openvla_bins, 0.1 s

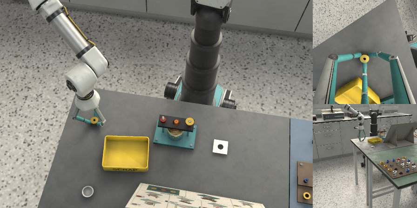R -233 62 1423, 1 48 88, 94 -31 16, 24, tips 0 -19 197, 15 9 198, -17 9 198. Base. Camera 2065, -1 -49 -87

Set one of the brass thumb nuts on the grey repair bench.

128 128 128 127 129 129 13 128 128 128 128 128 128 128 128 128 128 128 128
